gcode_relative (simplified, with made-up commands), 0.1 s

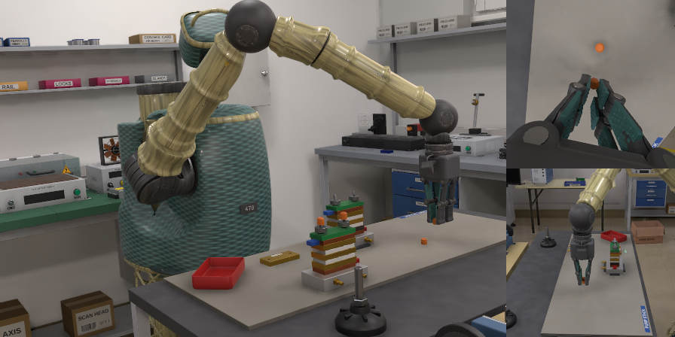R 677 208 67, 0 1 -100, -100 7 1, 13. Camera 1483 -972 410, -78 61 -15, 62 78 -6

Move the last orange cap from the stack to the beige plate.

G91 G1 X0.8 Y1.3 Z-10.6 A0.0 B0.0 C0.0 S0.0
